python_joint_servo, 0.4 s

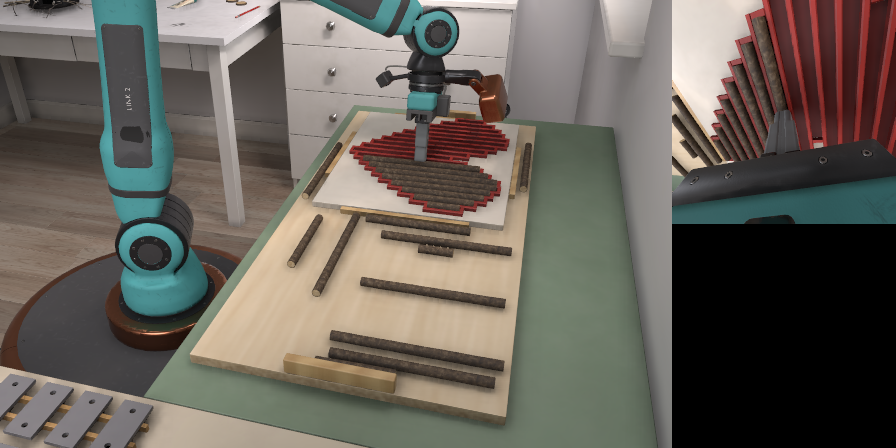R joints -1 -1 118 -12 67 26, 589 -31 54, -7 -19 -98, 34 92 -20, 0. Camera 371 -1155 603, 4 85 -52, 100 -6 -2
arm.servo_j([-0.019, -0.019, 2.066, -0.204, 1.174, 0.457])
arm.gripper.move(0.000)

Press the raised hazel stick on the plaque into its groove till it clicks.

arm.servo_j([-0.013, -0.021, 2.066, -0.205, 1.176, 0.451])
